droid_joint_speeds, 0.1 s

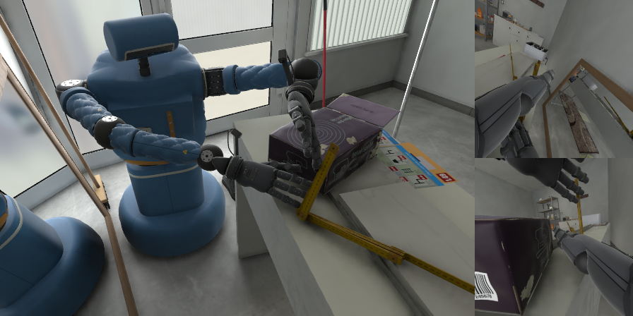R joints 117 -21 -98 42 55 -12 90, 737 334 754, 1 81 -58, 90 24 36, 28, tips 58 103 74, 33 143 96, 6 153 101, -22 144 97. L joints 137 58 -89 87 99 -42 74, 794 259 930, 28 -83 -48, -94 -34 4, 26, tips 58 -103 74, 33 -139 101, 6 -153 101, -22 -144 97. Torso joints 16. Camera 1303 61 1264, -80 19 -57, 25 97 -2

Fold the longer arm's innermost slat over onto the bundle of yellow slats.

[0.00, 0.00, 0.00, 0.00, 0.00, 0.00, 0.00, 0.71, 0.000, 0.000, 0.000, 0.000, 0.000, 0.000, 0.000, 0.000, 0.000, 0.000, 0.000, 0.000, -0.01, -0.27, 0.05, -0.50, 0.25, -0.34, -0.13, 0.72, 0.000, 0.000, 0.000, 0.000, 0.000, 0.000, 0.000, 0.000, 0.000, 0.000, 0.000, 0.000, 0.000]
